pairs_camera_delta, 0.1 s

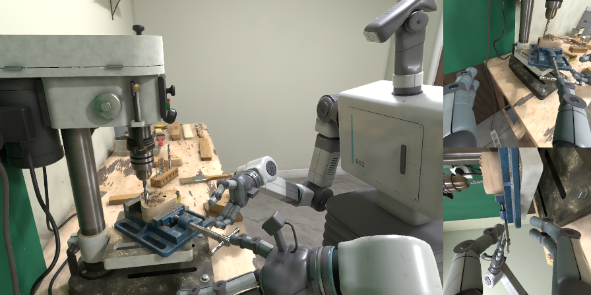R -17 154 677, -59 36 -72, 7 91 40, 41, tips 0 -30 145, 12 29 146, -12 28 146. L -8 181 426, -83 19 52, 47 -28 84, 126, tips 0 75 145, 12 -74 147, -12 -74 147. Camera 1338, -1 -95 -32

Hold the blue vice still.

R: position x=-4 y=+2 z=-4 rotation rx=+0.1 ry=+0.0 rz=+0.0 grip=-7 thumb thumb_x=+0 thumb_y=+5 thumb_z=+0 index index_x=+0 index_y=-4 index_z=+0 middle middle_x=+0 middle_y=-4 middle_z=+0 | L: position x=-1 y=+0 z=+1
